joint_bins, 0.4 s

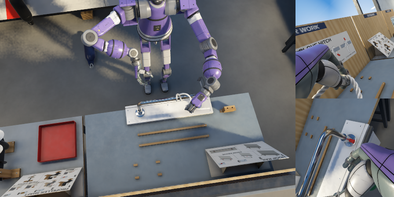R joints 109 59 -133 138 11 -52 -148, 408 -112 247, 52 78 -34, 40 -58 -71, 60, tips 15 9 125, 21 84 125, 4 84 125, -12 85 122. L joints 70 26 -38 55 -79 47 132, 671 104 306, 27 -52 -81, -63 54 -56, 0, tips 14 -45 125, 22 -51 126, 5 -40 122, -12 -47 122. Torso joints 522. Base. Camera 1114 -164 1689, -37 2 -93, 13 99 -3

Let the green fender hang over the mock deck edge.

128 128 128 128 128 128 128 161 128 128 128 128 128 128 128 128 128 128 128 128 134 122 122 114 121 125 129 0 128 128 128 128 128 128 128 128 128 128 128 128 128 128 128 128
